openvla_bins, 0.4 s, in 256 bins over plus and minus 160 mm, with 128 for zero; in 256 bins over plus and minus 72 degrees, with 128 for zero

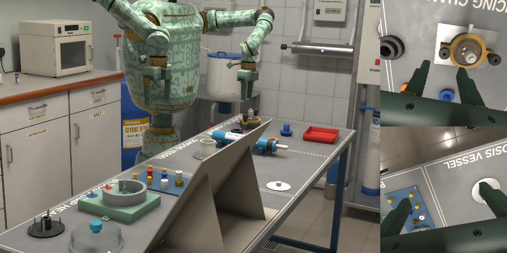R -115 -96 1802, -3 97 26, 52 -21 83, 110. L 247 -131 2233, -3 96 26, 56 -20 81, 44. Base. Camera 601, 3 -97 -26

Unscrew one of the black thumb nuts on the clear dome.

128 128 128 128 128 128 255 127 166 139 126 186 143 102 128 128 128
